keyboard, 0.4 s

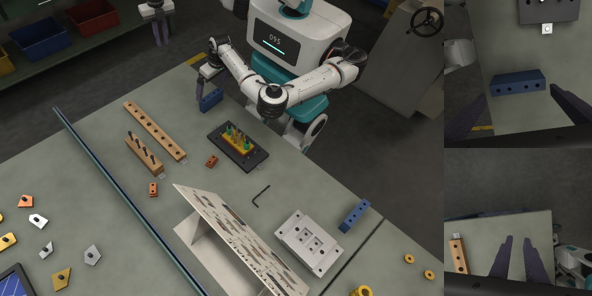R -246 790 1105, 0 100 -1, 89 1 46, 22. L -40 896 927, -15 98 14, -69 0 -73, 128. Base. Camera 983, 1 82 58, 100 -1 0

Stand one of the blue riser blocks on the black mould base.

L> d1 f26 s2 e1
